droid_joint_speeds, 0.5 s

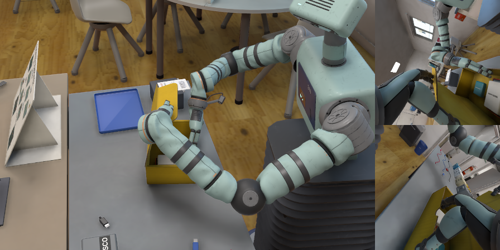R joints 50 42 -42 117 86 -83 11, 443 -51 65, 14 -1 -99, 21 98 2, 81, tips 15 -13 102, 16 93 102, 3 93 104. L joints 64 32 -20 81 132 -97 -44, 550 45 218, 22 -49 -84, 39 84 -38, 81, tips 15 13 101, 16 -100 98, 3 -94 103. Torso joints 222. Base. Camera 536 1090 1025, -5 -79 -61, -100 6 0

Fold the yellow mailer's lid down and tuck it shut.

[0.00, 0.00, 0.00, 0.00, 0.00, 0.00, 0.00, 0.00, 0.002, 0.013, 0.003, -0.002, -0.005, 0.001, 0.000, -0.005, 0.002, 0.14, 0.09, -0.26, 0.15, -0.35, -0.02, 0.32, 0.04, 0.003, -0.020, 0.006, -0.001, 0.010, 0.002, 0.001, 0.006, 0.001, 0.000, 0.000, 0.000, 0.000]
